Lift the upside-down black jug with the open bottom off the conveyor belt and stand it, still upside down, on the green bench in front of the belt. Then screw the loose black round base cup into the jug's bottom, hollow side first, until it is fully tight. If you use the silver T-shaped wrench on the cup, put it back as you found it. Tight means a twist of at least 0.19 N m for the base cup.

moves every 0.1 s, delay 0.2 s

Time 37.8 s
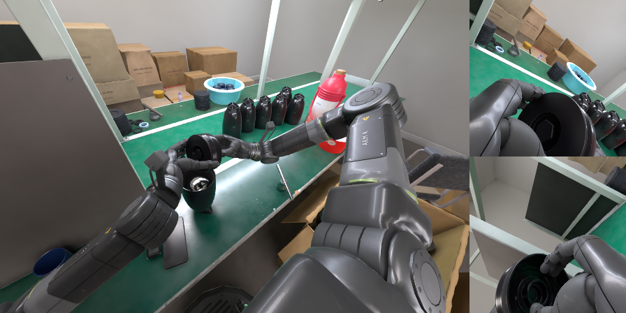C542 R490577344436474428425500566042t514519624i523573626m506577625r490543556l478542551e583537334 L482574334563526573575500434096t514516622i522390622m504394626r487397621l472399604e414602244

Rt501502500r500499504l501499503
R500499499l501498504
Rr500500502
Rt500501500r500499503l500500502
Rt500498501i500504500m500501500
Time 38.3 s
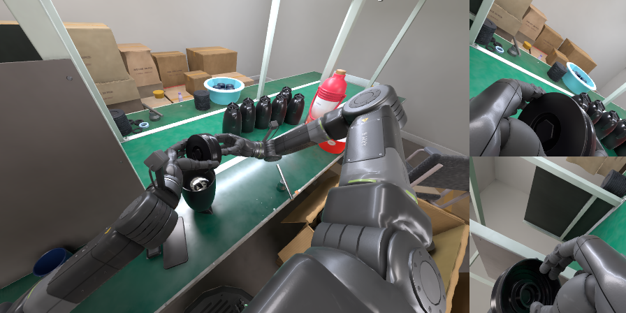C542 R493578346436474427425500566038t515520624i523573626m506572625r490541562l479539557e584537334 L482574334564526573575500434096t514516622i522390622m504394626r487397621l472399604e414602244

Rt500484501i500520498m500512500r500499506l500500502
Rt498466497i499539492m500530497r498509530l500500519
Rt499454488i498546485m499546489r495548549l497521542 Lt500478505i497511504r502507502
Rt500460482i498537483m498541486r494583535l493564538
Rt501475484r499576511l491583506
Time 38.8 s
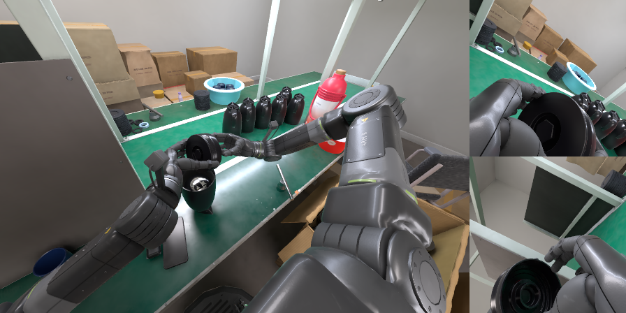C542 R493578346436474427425500566096t514489622i523610619m506601622r488549597l478540580e583537334 L482574334563526573575500434096t514516622i521389622m504394626r487397621l472399604e414602244

Rm499514491r503542493l492561487 Lr502505501
Rr503516492l498527481
Ri500498501m500501499r501506497l501505495
R502503498502502498500t500504504i500494505m500495504r500500502l502500501
R506510496504507495500m500495504l501499502
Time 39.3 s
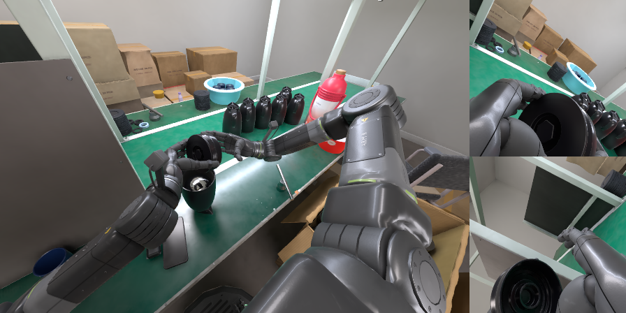C542 R493578346436474427425500566096t515464607i521629607m504630608r487627606l470622586e584537334 L482574334563526573575500434096t515516621i521390622m504394626r487398622l472399604e414602244

R509517495505511493500t500505504m500497503l501498502 L499499499498502503500
R512521494506514491500t500504502i500498501m500499500 L498500499495506509500
R512524494507515490500t500511507i499494503m500497502e529508481 L497500501493509514500
R511524493508515490500t500501501i500499501m500500501 L496501501492510515500
R507525492508514490500t500505503i500496502m500498501 L496501501492510515500t499477505i497510503e483467508
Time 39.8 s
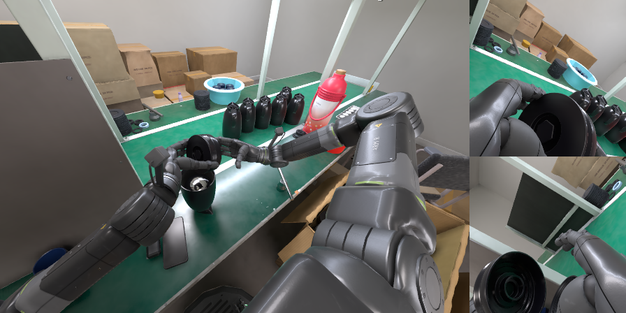C542 R496587345422488438438503578096t515471613i521622613m504624613r487625610l471620589e594540328 L481574334565536567571503430096t515516621i521390622m504394626r487398622l472399604e411597245

R504526491507514490500t500495497i500503498m500501500 L496501501492510515500e485466508
R496529489507514490500e521528484 L497501501492510516500e488466508
R486531487506513491500e529559473 L497502501492509516500
R477528486505511492500e528586462 L498501501492509515500i499501501m501509501r502507502
R470523486504508494500e516595460 L498501502492509515500m501512501r502510502
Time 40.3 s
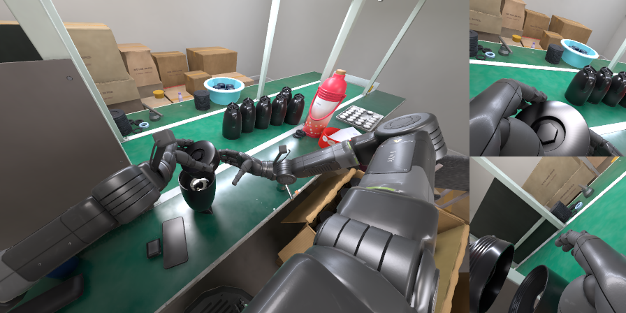C542 R496602342410507458457501591096t515470612i521623612m504624614r487625610l471620589e605552319 L480577335562560550557509418096t515513622i519400626m504393626r487395621l472399604e404582249

R467515487503505496500 L499501501492510515500
R468509488 L498502501492510515500t498481504r502510502
R473504490 L497504502492510516500i500501500
R479501492 L498505502492510516500
R487500494 L499508501492510516500
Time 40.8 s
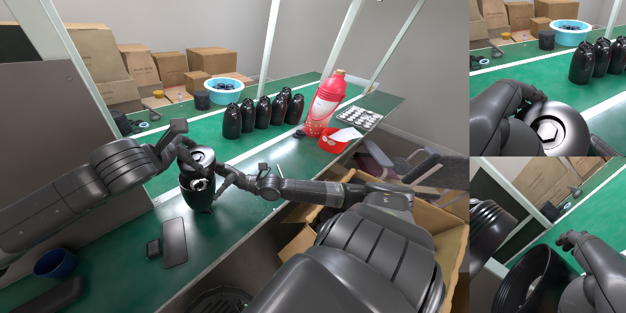C542 R482609336407514465465500594096t515470612i521623612m504624614r487625610l471620589e606589305 L479579336551580532541510409096t515513623i520397625m504393626r487395622l472399604e403569253

R494500497 L501509501492510515500
L500512501492509515500e509480511
R499499499 L501515501492509515500
L501516500492509515500t497481504i500500501
L502515500493508513500
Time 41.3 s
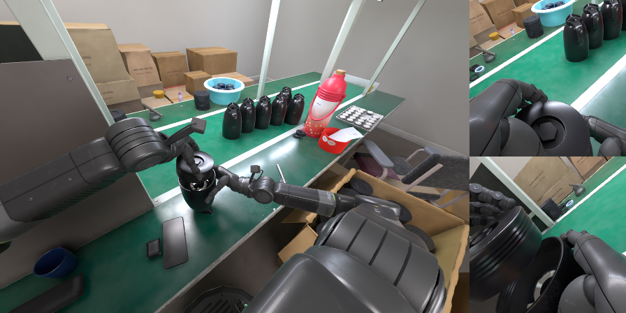C542 R478610335407514465465500594096t515470612i521623612m504624614r487625610l471620589e603596302 L478585336532594513524505403096t515513623i520397625m504393626r487395622l472399604e406560258

L501511500495506509500
L500505500
R500499499
L499499498
hold
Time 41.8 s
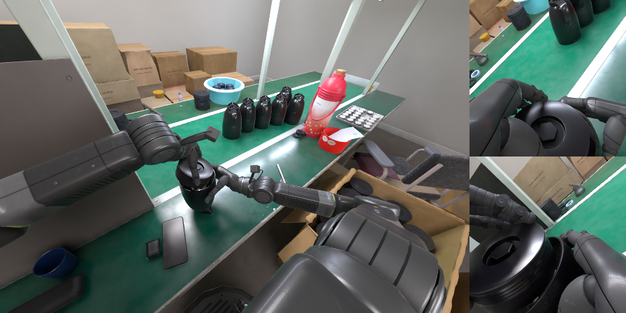C542 R478610335407514465465500594096t515470612i521623612m504624614r487625610l471620589e603596302 L478590336521598504515501401096t515513623i520397625m504393626r488395622l472399604e410557260

Li501500500m500514501r501510502
L499499498502500497500
L499499497503500494500
L498500497504500491500
L498500497505500489500
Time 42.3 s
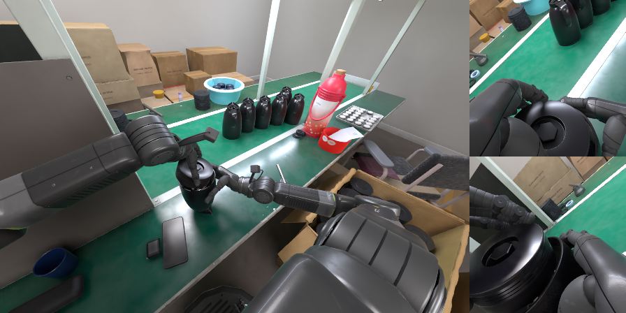C542 R478610335407514465465500594096t515470612i521623612m504624614r487625610l471620589e603596302 L478591336524597506515502401096t515513623i521397625m504393626r487395622l472399604e408559259

L497500498505500488500
L497500498505500489500
L497500498504500491500
L499500498503500493500
hold
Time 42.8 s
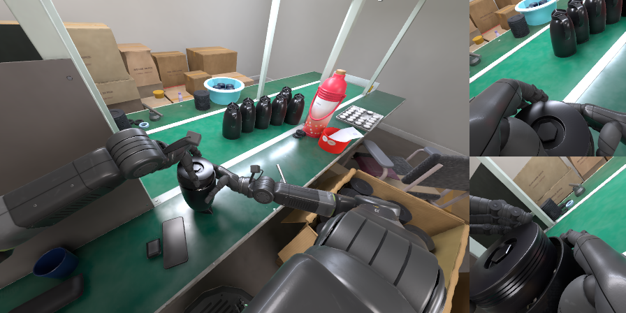C542 R478610335407514465465500594096t515470612i521623612m504624614r487625610l471620589e603596302 L478591335540591513516507401096t515513623i521397625m504393626r487395622l472399604e403567254

L500499499
Lt496481504
hold
hold
L500499499
L501499501
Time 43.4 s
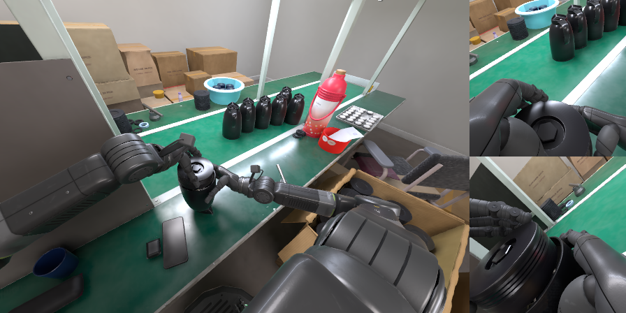C542 R478610335407514465465500594096t515470612i521623612m504624614r487625610l471620589e603596302 L478591335543589514516507402096t513514622i521397625m504393626r487395622l472399604e403569253

L502499502500500499500
L503500502t499481504i499500500
L503501500
L502502499
L500503498501500498500
